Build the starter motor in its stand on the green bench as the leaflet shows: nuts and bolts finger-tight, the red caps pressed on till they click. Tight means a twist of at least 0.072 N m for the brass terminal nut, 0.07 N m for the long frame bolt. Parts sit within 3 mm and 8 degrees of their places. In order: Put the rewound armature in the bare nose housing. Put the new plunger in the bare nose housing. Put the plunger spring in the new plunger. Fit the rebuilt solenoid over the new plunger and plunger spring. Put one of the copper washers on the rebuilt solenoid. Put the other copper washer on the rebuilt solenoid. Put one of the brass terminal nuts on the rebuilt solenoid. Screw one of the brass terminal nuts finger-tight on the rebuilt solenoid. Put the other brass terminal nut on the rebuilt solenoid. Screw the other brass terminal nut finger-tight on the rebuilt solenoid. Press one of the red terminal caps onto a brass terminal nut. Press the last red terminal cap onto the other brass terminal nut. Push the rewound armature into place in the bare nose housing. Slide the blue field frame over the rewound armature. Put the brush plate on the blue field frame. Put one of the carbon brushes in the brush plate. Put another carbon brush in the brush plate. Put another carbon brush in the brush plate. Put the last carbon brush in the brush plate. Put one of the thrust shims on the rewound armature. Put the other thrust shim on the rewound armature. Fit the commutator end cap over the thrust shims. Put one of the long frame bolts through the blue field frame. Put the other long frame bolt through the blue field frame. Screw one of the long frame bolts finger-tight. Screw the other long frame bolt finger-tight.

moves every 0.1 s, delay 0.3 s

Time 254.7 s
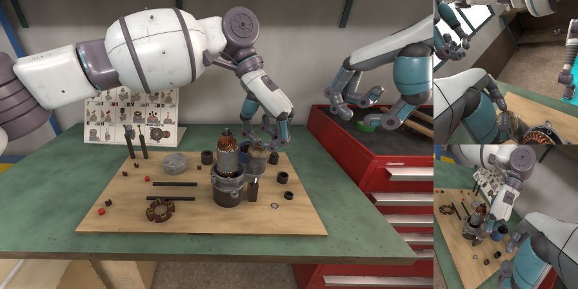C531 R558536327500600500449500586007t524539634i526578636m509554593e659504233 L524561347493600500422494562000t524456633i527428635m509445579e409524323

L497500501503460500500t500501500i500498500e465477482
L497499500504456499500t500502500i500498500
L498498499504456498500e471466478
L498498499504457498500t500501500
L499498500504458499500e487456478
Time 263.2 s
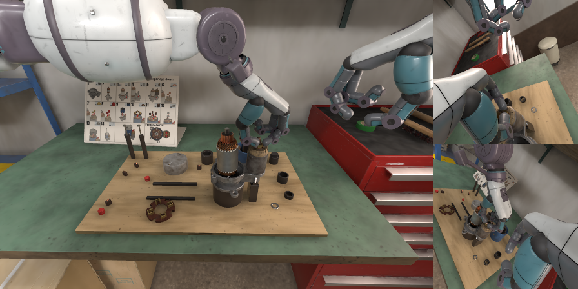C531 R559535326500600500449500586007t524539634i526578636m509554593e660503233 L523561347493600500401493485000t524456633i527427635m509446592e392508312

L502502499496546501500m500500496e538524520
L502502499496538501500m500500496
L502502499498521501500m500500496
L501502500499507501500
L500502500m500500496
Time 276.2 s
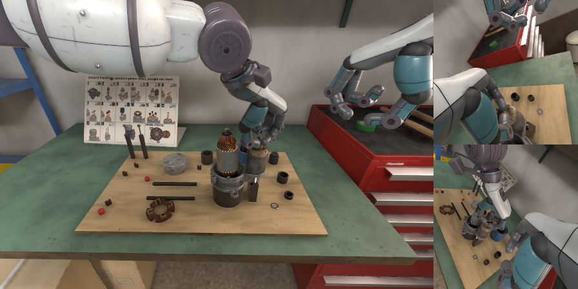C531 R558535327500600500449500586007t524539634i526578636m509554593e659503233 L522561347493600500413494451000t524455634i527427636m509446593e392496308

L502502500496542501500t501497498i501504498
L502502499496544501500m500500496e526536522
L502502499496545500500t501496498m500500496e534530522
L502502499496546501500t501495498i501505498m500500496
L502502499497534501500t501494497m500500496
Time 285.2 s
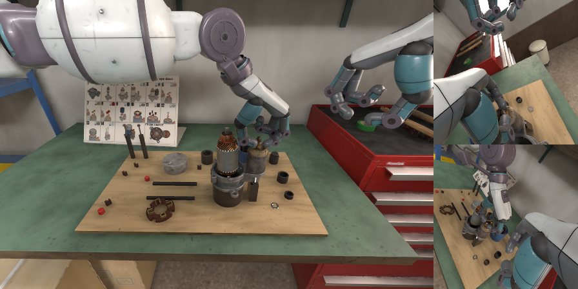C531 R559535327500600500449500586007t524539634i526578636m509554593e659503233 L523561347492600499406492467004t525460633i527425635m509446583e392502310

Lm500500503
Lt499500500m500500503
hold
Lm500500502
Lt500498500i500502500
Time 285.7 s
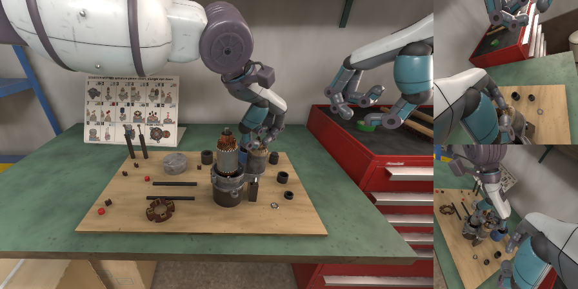C531 R558535326500600500449500586007t524539634i526578636m509554593e659503232 L522561347493600500419494442004t525460633i527424635m509446591e393493306

L500500500500501500500t500495500i501505500
L500500501499505500500
L500501501498517500500t500496500i500500499
L500501500498529500500t500501500
L500502500497537500500t500499499i500504499e500538516
L501501501497540500500t500496498i501507498m500500497
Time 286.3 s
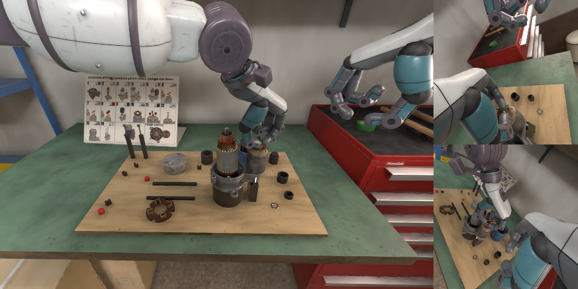C531 R558535327500600500449500586007t524539634i526578636m509554593e659503233 L522561347493600500414493450000t524455633i527427636m509446593e392496308

L502501501496543500500i501508497m500501496
L502502500496545501500t501495497m500500496e525536522
L502503499496546501500t501493496i502508496m500500496
L502502498496546501500t501492496m500500496e538525520
L502502499496535501500i502509496m500500496
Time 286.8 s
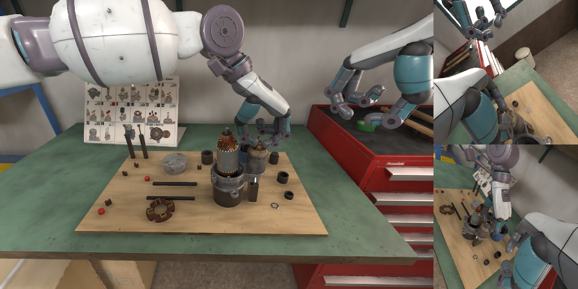C531 R558535326500600500449500586007t524539634i526578636m509554593e659503232 L523561347493600500402493519000t524456634i527428635m509447589e397515316

L502502499498517501500
Lm500500496
hold
Lm500500497
Lm500499498
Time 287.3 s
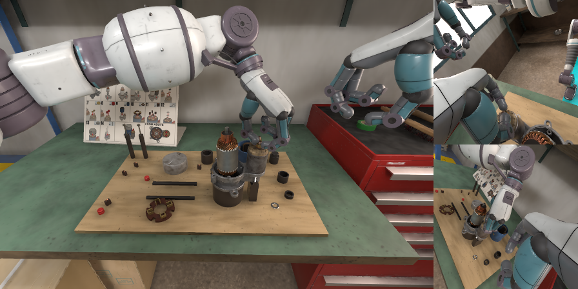C531 R558535326500600500449500586007t524539634i526578636m509554593e659503232 L524561347493600500421495562000t525456633i528429635m509446583e408522322

Lt500496498i500504498m500499500
L500502500500498500500t500499500i500499500m500500501
L500501500501489500500t500501500e489493495
L499501501502475500500
L499500500502464500500t500502500i500498500e470481485
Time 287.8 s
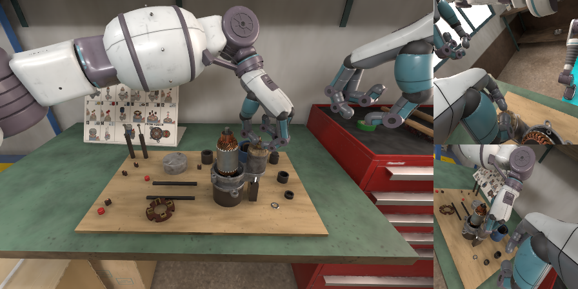C531 R558535326500600500449500586007t524539634i526578636m509554593e659503233 L524561347493600500421495561000t525457633i527429635m509446581e408522322

L498501500503460500500t500502500i500498500
L498499500503459499500t501502500i500498500e472470480
L499499500504458499500t500501500i500498500m500500504
L499498500504459499500i499498500m500500505e485458478
L499499499504460499500t499499500
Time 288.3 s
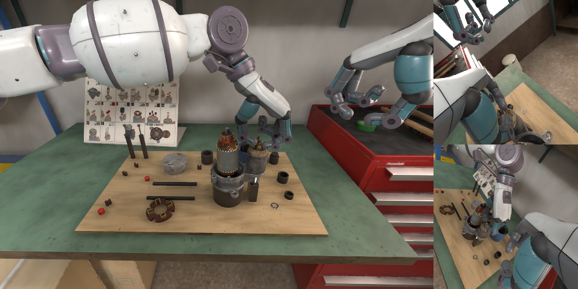C531 R559535326500600500449500586007t524539634i526578636m509554593e660503233 L523562347492600499401492508003t525459633i528426635m509446581e396513315

L499499499503469498500m500500505
L500499500502483498500e499479490
Lm500500504
L500500501m500500503
hold
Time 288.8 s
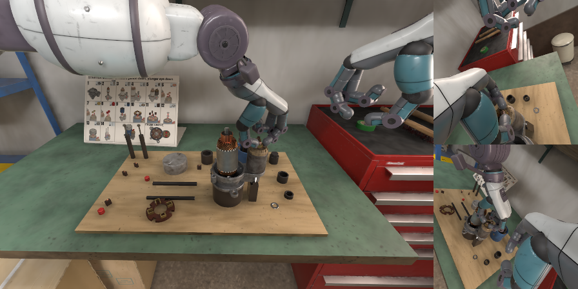C531 R558535326500600500449500586007t524539634i526578636m509554593e659503233 L522561347493600499412493452003t525459633i527424635m509446589e392496307

Lm500499502
Lt499499500i500501500
Lt499495500i500505500
L500500501500501501500
L500500501500502501500i501505500
L500501500500504500500t500501500i500501499
L500501500499513500500t501494496i501507496m500500498
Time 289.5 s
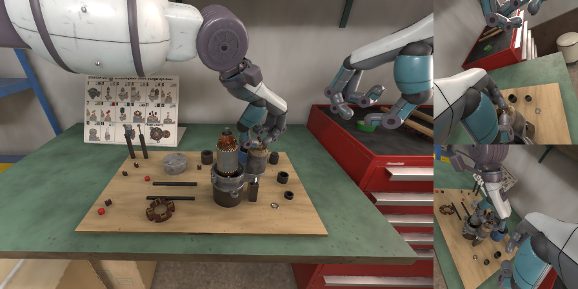C531 R558535326500600500449500586007t524539634i526578636m509554593e659503233 L522561347493600500413494452000t524456633i527426636m509445593e392495307

L500501500498524500500t502486492i503514491m500501496
L501501501497531500500t503480489i504520488
L501501500497534500500m500500496e509534517
L502501499497535500500m500500496
L502502499497533500500i503520488m500500496
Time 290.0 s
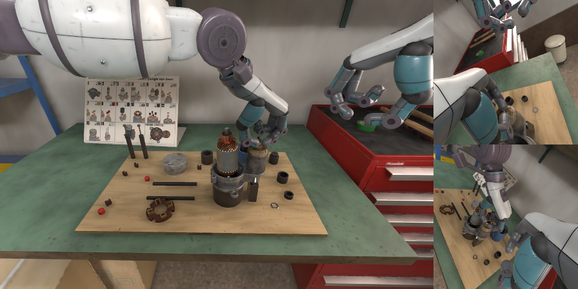C531 R558535326500600500449500586007t524539634i526578636m509554593e659503233 L523561347493600500404493474000t525455633i527428635m509446590e392505311

L501502499498521500500t501480488m500500496
L501502499499509501500m500500496
hold
Lm500500497
hold
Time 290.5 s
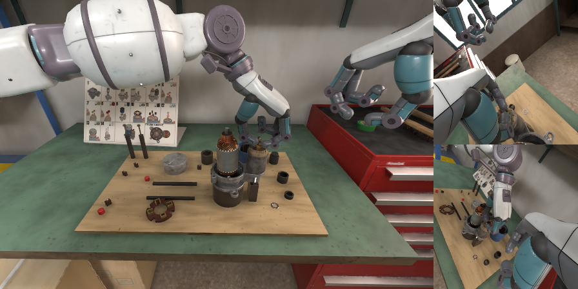C531 R558535326500600500449500586007t524539634i526578636m509554593e659503232 L523561347494600500403494522000t526455633i528428636m509446584e397516317

Lt501484491i502516491m500499498
L500502499500500500500t500494497i501506497m500500501
L500502500500496500500t501500500i501500500e499494498
L500501500501483501500t501501500i501499500e490483491
L499501500502469501500i500498500
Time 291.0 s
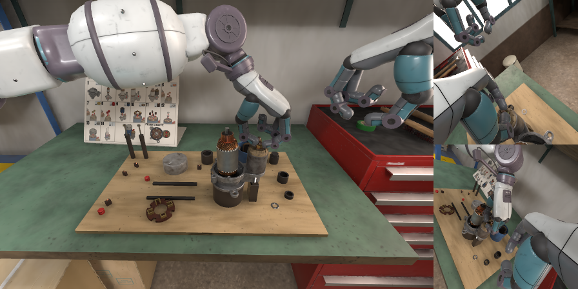C531 R559535326500600500449500586007t524539634i526578636m509554593e659503233 L523561347493600500403493523000t525456633i527428636m509445580e398516317

L499499499503461500500t500501500e482462479
L499499499504461499500t500503500i500497500
L499498499503473499500
L500499500502488499500i500498500m500500503
Lt499500500m500500506
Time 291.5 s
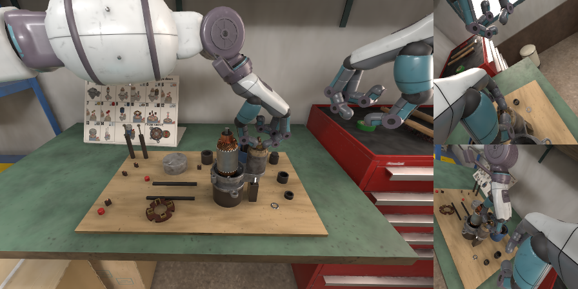C531 R559535326500600500449500586007t524539634i526578636m509554593e660503233 L523561347492600499402492480001t526457633i527426635m509446581e393502310

L500501501i499500500m500500508
L500500500500501500500m500500507
L500500499499512500500
L500501499498525500500m500500502e503523511
L500502500498532500500m499500502
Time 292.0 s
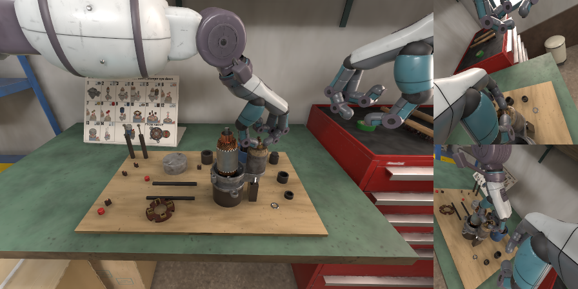C531 R558535326500600500449500586007t524539634i526578636m509554593e659503232 L523561347493600500407493464004t525459633i527424635m509446588e392499308

L501501501498532500500
L501501500498522500500
hold
L501499499499502501500
hold
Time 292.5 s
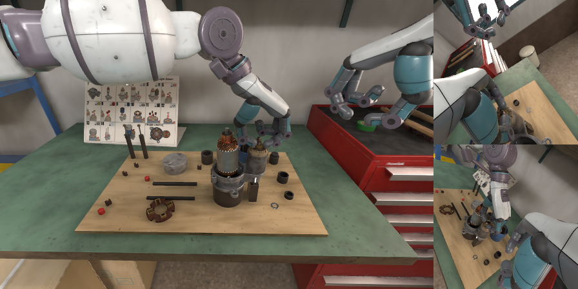C531 R558535326500600500449500586007t524539634i526578636m509554593e659503232 L523561347493600500400493507003t525459633i527424635m508446592e395512315

Lt499500500
hold
L500500501
L500500501
L500500502
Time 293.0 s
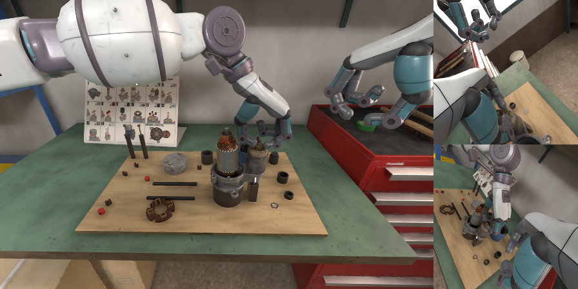C531 R558535326500600500449500586007t524539634i526578636m509554593e659503233 L523561347493600499401493511003t524459633i527424635m508446593e396512315

hold
hold
hold
Lt500497500i500503500
L500500500500501500500t500495500i500505500
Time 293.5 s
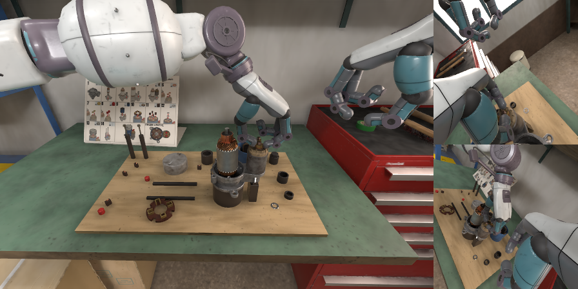C531 R558535326500600500449500586007t524539634i526578636m509554593e659503233 L523561348493600499401493511003t524459633i527424635m508446593e396513315

L500500500500502500500i500505500
L500500500500504500500t500501500i501505500
L500501499499513500500t501498498i501504498e509508506
L501501499498524500500m500500498
L501501500498531500500t500495498e523520514
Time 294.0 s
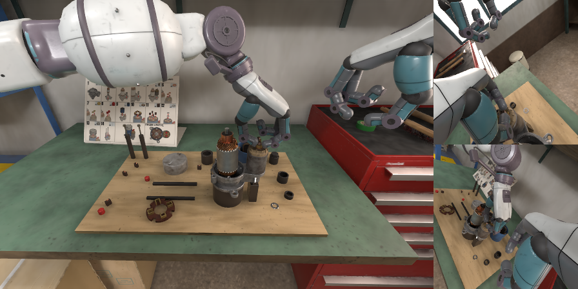C531 R558535326500600500449500586007t524539634i526578636m509554593e659503233 L523561348493600500401493513000t524456634i527428636m508446593e396513316

L501502500498534501500i500504498m501500497
L501502500497535501500e534512514
L501502499497533501500t500494498i501506498m500500498
L501502500498521501500
Li501507497m500500498
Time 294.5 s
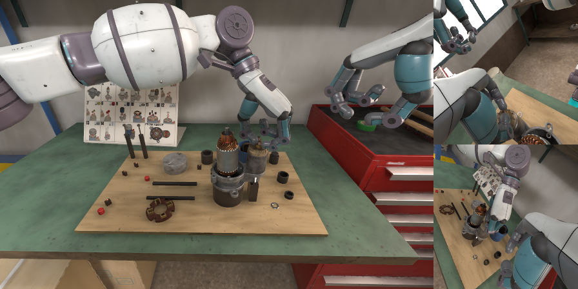C531 R558535326500600500449500586007t524539634i526578636m509554593e659503233 L523561347493600500421495561000t525457633i527428636m509446590e408521322

L500502500t500493497i501507496
L500502500500500501500
Lt500494498i501506497m500500499
L500502500500499500500t500498499i500502499m499500500
L500502500500496500500t500501500i500499500m500500501
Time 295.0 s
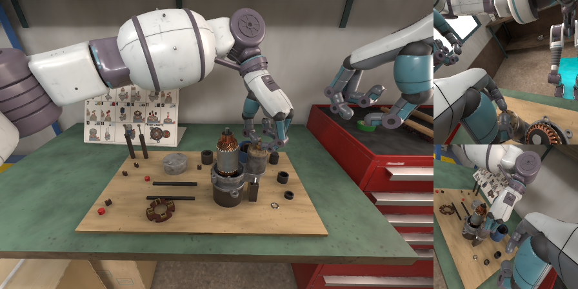C531 R558535326500600500449500586007t524539634i526578636m509554593e659503233 L524561347493600500433496574000t525456633i527428636m509446587e414523324

L499502500501486500500m500500501
L499501501502475500500t500501500i500498500e476489491
L498501501502467500500t500501500
L498499500503465500500t500503500i499497500
L498500500503465499500e469482484
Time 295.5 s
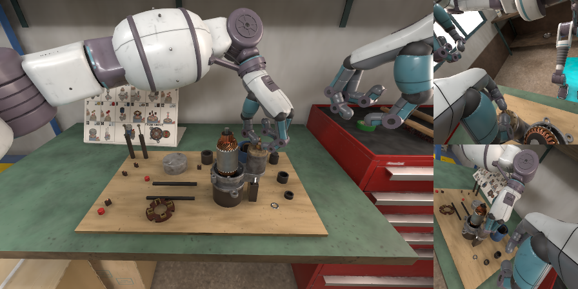C531 R559535326500600500449500586007t524539634i526578636m509554593e659503232 L523561347492600500421494562001t524457633i527427636m509446588e409521322

L499499501503467498500t500501500i500499500
L499499501502478498500m500500502
Lm500500503
L500500500m500500504
hold
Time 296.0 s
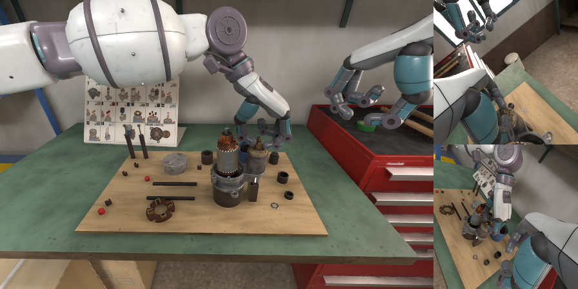C531 R559535327500600500449500586007t524539634i526578636m509554593e659503233 L523561348492600499401493512004t524460633i526424636m509446588e396513316

hold
hold
hold
L500500499m500500501
hold
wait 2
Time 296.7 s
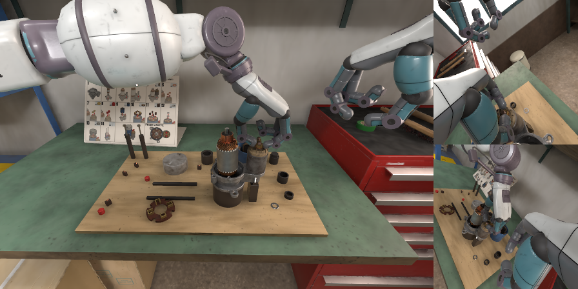C531 R558535327500600500449500586007t524539634i526578636m509554593e659503233 L523561347493600500401493511004t524460633i527424636m509446592e395513315

L499493500e501492498
L498485499
L497473500
L493466501500499500500
L484464504500498500500e491486491
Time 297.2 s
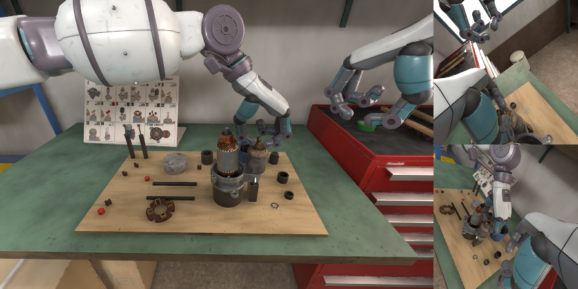C531 R558535326500600500449500586007t524539634i526578636m509554593e659503232 L523559347493600500401493511004t524460633i527424636m509446593e395510314

L474470507500497500500e484488488
L462480510500497499500e475497486
L455491512499497499500e470505485
L449502514499497499500e465511483
L448508514500497500500e464513481
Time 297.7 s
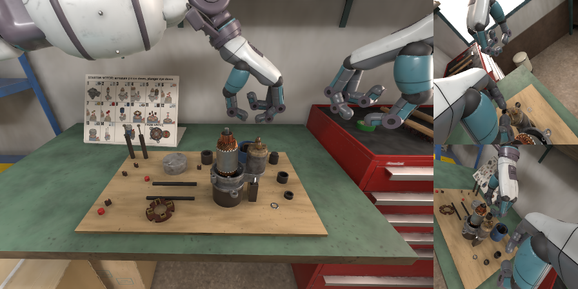C531 R558535327500600500449500586007t524539634i526578636m509554593e659503233 L513543350494600500400494507004t524460633i527424636m509446593e389506310

L449513513500496500500e465516481
L450516513500496500500e468515481
L450517513500496499500e469515480
L450519513500496499500e471516480
L451522513500496499500e472519480
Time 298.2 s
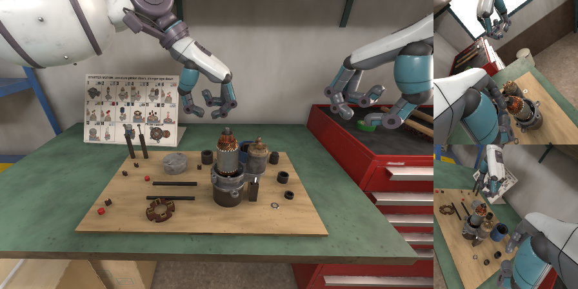C531 R559535326500600500449500586007t524539634i526578636m509554593e659503232 L487547357496600499400496501004t524460633i527424636m509446593e371513300

L452524513500496500500e475519481
L454527512500496500500e477517481
L456530511500496500500e479518482
L459533511500496499500e481516482
L462538510500496499500
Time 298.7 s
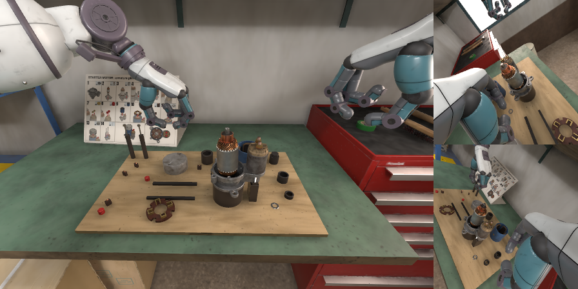C531 R559535326500600500449500586007t524539634i526578636m509554593e659503232 L463559363498600499400498494004t524460633i527424636m509446593e357522290

L467543509500497500500
L473544508501497500500
L480549506501497500500e491518491
L486549503e492516491
L492542501500498500500e496515496
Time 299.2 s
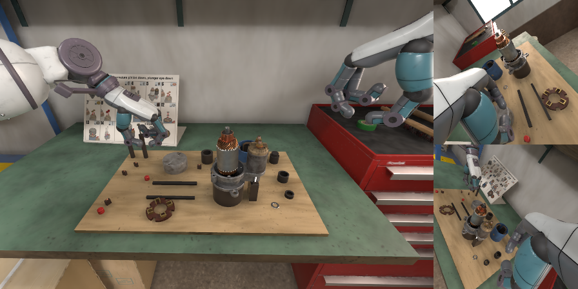C531 R558534326500600500449500586007t524539634i526578636m509554593e659503232 L445578368499600499401499488004t524460633i527424636m509446593e348532282

L497533500e497513497
L500519500e499506499
L500506500501500500500
L500500500
hold
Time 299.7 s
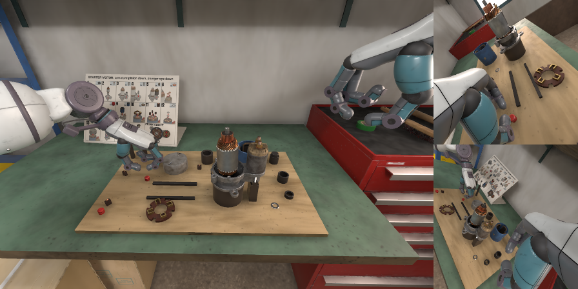C531 R559535326500600500449500586007t524539634i526578636m509554593e659503232 L441597369500600499401500485004t524460633i527424636m509446593e346539280

hold
hold
L500500501
hold
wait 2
L502509500t500503500i500497499
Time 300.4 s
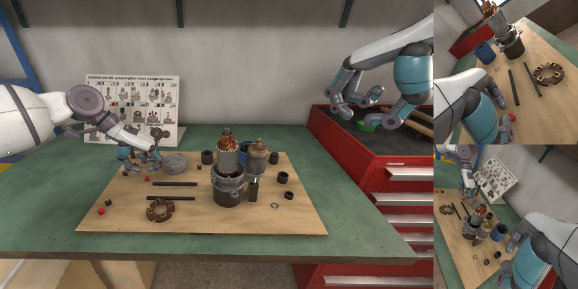C531 R558535327500600500449500586007t524539634i526578636m509554593e659503233 L441598369500600500401500485004t524460633i527424636m509446593e346539280

L503517500500500499500t500506500i499494499
L503520500
L501516501
L500512500
L500508500
hold
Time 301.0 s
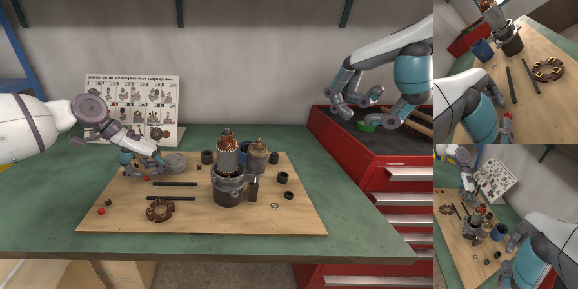C531 R558535327500600500449500586007t524539634i526578636m509554593e659503232 L442605370501600500401501485012t524465633i526419635m509446593e347542281

hold
hold
Lt500497500i500503500
Lt500495500i501505500
hold
Li501505500
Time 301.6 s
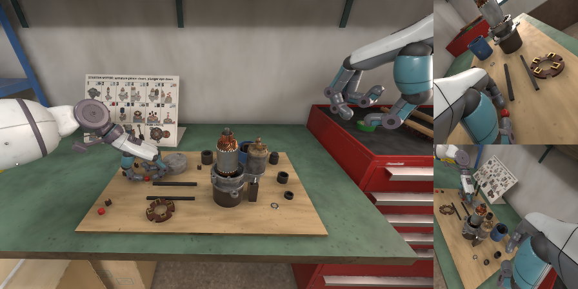C531 R558535327500600500449500586007t524539634i526578636m509554593e659503233 L442607370501600500401501485012t524465633i526419635m509446593e347543281

Li500505500
Li500505500
Lt500498500i501505500
Lt500500499i500500499
Lt500498499i500501499m500500497
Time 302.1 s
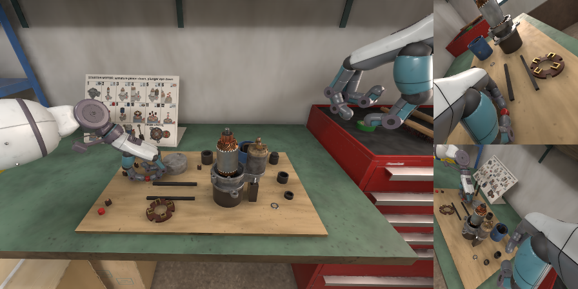C531 R558535327500600500449500586007t524539634i526578636m509554593e659503233 L442607370501600500401501485004t524461633i527427635m509446593e347543281

Lt500496498i500503498m500501496
hold
Lt501495498i501505498m500500496
Lt501495499m500500496
Lm500500496
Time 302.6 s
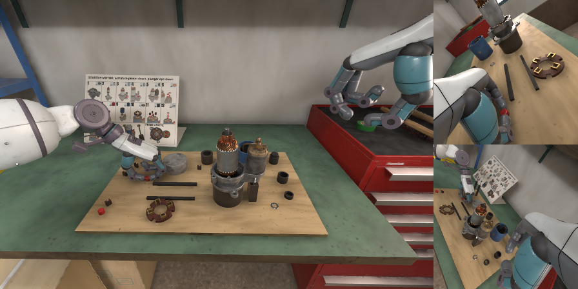C531 R558535327500600500449500586007t524539634i526578636m509554593e659503233 L442607370501600500401501485002t524460632i527428635m509447590e347543281

Li501505498m500500496
L500497500m500500496
L500491499m500500496e500494500
L502481499500499500500e500490500
L505468499500498500500m500499498e501486501
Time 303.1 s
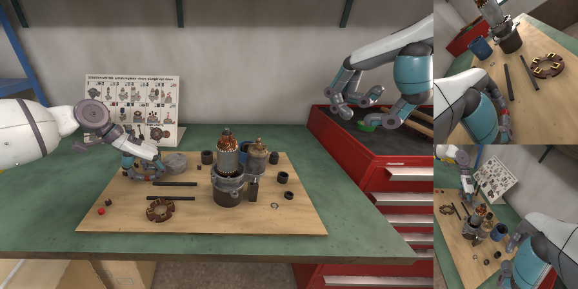C531 R558535327500600500449500586007t524539634i526578636m509554593e659503233 L442606370501600500401501485001t524459633i527428635m509446583e347543281

L513459498500497500500e502484502
L522454496500496500500e504482504
L530456494500495500500m500498498e507479507
L535459493500494500500
L539462493500494500500
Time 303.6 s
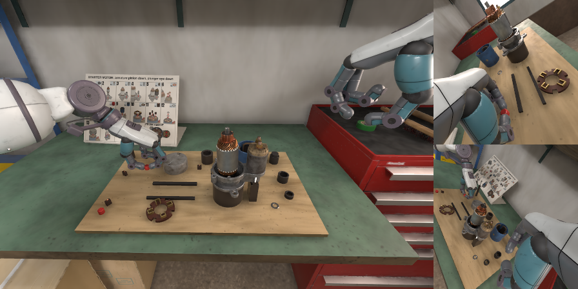C531 R558535326500600500449500586007t524539634i526578636m509554593e659503233 L447590368501600500402501481002t524459633i527428635m509446580e347536281

L542466492500494500500
L543466492500493500500e518477516
L544468492500493500500e519473515
L545468491500493499500e519474514
L545468491500493499500e522476516
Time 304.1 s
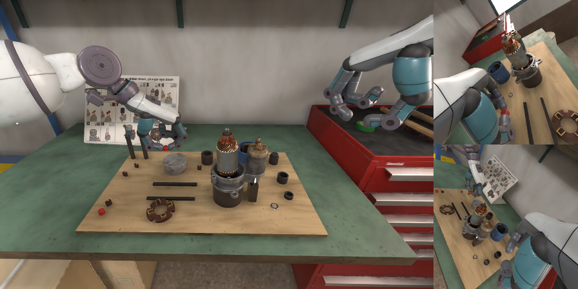C531 R558535327500600500449500586007t524539634i526578636m509554593e659503233 L466571365500600500405500470003t524459633i527428635m509444578e354526288

L544468491500493499500e524473515
L545469492501493500500
L545469492501494500500
L547469491500494500500e531472515
L547473491500494499500e533472514
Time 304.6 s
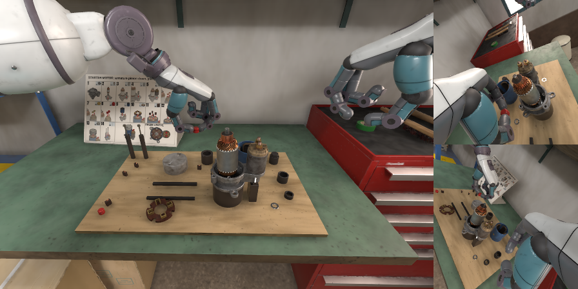C531 R558535326500600500449500586007t524539634i526578636m509554593e659503233 L489555360500600499409500458003t524459633i527428635m509444578e366511295

L548477491501494499500e534473513
L546487491501495499500e533477512
L541500492500496500500
L532515494500496500500
L521529496500496499500
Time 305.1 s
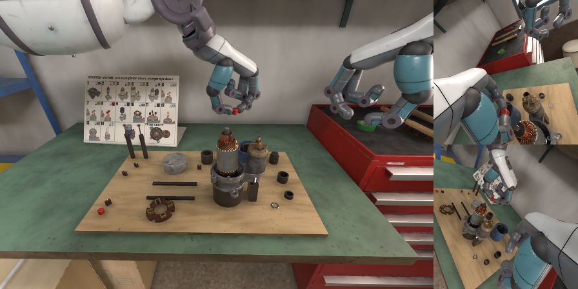C531 R558535326500600500449500586007t524539634i526578636m509554593e659503233 L513543355500600500414500449003t524459633i527428635m509444578e383498303

L510533498e506506506
L503529499
L500517500
hold
hold
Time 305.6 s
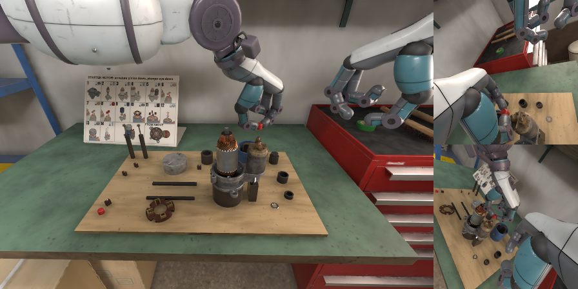C531 R558535326500600500449500586007t524539634i526578636m509554593e659503232 L523554353500600499417500445003t524459633i527428635m509444578e390498307

hold
L502500500
L503500501
hold
L501502500
hold
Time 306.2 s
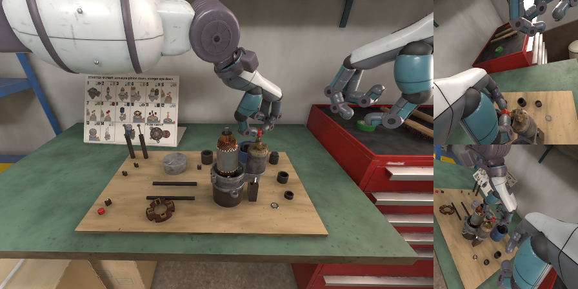C531 R558535326500600500449500586007t524539634i526578636m509554593e659503233 L523557353501600500417500445003t524459633i527428635m509444578e390499308

hold
hold
L500501500
L500503500
hold
L499502501
